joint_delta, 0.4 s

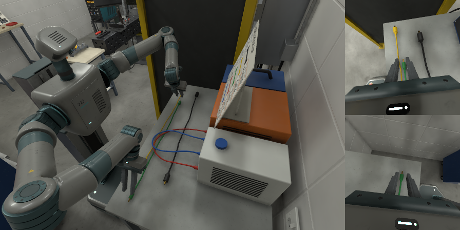R joints 109 36 -114 130 -86 98 0, 454 -271 70, -1 -47 -88, -100 1 0, 28. L joints 112 58 -117 131 84 -102 161, 456 408 74, 0 46 -89, 100 1 0, 24. Torso joints 638. Base. Camera 781 -477 820, -29 65 -71, 93 35 -6

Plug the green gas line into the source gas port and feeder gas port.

R470494487497467488512500 L467534463487424532465500 B500500500
